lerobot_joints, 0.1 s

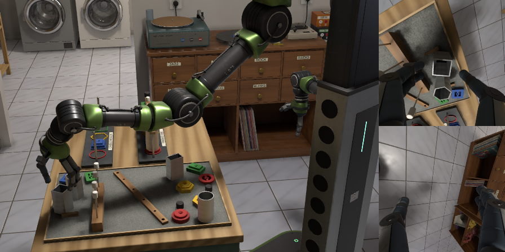R joints 15 -19 112 0 -102 0, 384 -302 730, 50 -13 -86, 83 -22 51, 126, tips 0 -75 146, 12 74 147, -12 74 147. L joints 79 46 57 30 -77 131, 260 886 933, 0 0 -100, 86 51 0, 68, tips 0 43 145, 12 -41 147, -12 -42 146. Torso joints 604. Base. Camera -963 1337 1717, 71 -55 -44, -62 -79 -1
{"right_j1.pos": 15.3, "right_j2.pos": -18.6, "right_j3.pos": 111.5, "right_j4.pos": -0.1, "right_j5.pos": -102.0, "right_j6.pos": -0.4, "right_grip.pos": 100, "right_thumb_x.pos": 0.0, "right_thumb_y.pos": -74.9, "right_thumb_z.pos": 145.6, "right_index_x.pos": 11.5, "right_index_y.pos": 73.7, "right_index_z.pos": 146.7, "right_middle_x.pos": -11.5, "right_middle_y.pos": 73.7, "right_middle_z.pos": 146.7, "left_j1.pos": 79.3, "left_j2.pos": 46.3, "left_j3.pos": 57.3, "left_j4.pos": 29.6, "left_j5.pos": -76.6, "left_j6.pos": 131.5, "left_grip.pos": 54, "left_thumb_x.pos": 0.0, "left_thumb_y.pos": 43.2, "left_thumb_z.pos": 145.2, "left_index_x.pos": 11.5, "left_index_y.pos": -41.5, "left_index_z.pos": 146.9, "left_middle_x.pos": -11.5, "left_middle_y.pos": -42.0, "left_middle_z.pos": 146.2, "t1.pos": 603.5, "forward.pos": 0.0, "left.pos": 0.0, "turn_left.pos": 0.0}

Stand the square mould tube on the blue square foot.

{"right_j1.pos": 15.3, "right_j2.pos": -18.6, "right_j3.pos": 111.6, "right_j4.pos": -0.1, "right_j5.pos": -102.0, "right_j6.pos": -0.4, "right_grip.pos": 100, "right_thumb_x.pos": 0.0, "right_thumb_y.pos": -74.8, "right_thumb_z.pos": 145.6, "right_index_x.pos": 11.5, "right_index_y.pos": 73.6, "right_index_z.pos": 146.8, "right_middle_x.pos": -11.5, "right_middle_y.pos": 73.6, "right_middle_z.pos": 146.8, "left_j1.pos": 79.3, "left_j2.pos": 46.3, "left_j3.pos": 57.2, "left_j4.pos": 29.6, "left_j5.pos": -76.5, "left_j6.pos": 131.3, "left_grip.pos": 53, "left_thumb_x.pos": 0.0, "left_thumb_y.pos": 41.2, "left_thumb_z.pos": 145.2, "left_index_x.pos": 11.5, "left_index_y.pos": -39.6, "left_index_z.pos": 146.4, "left_middle_x.pos": -11.5, "left_middle_y.pos": -40.0, "left_middle_z.pos": 146.2, "t1.pos": 603.5, "forward.pos": 0.0, "left.pos": 0.0, "turn_left.pos": 0.0}
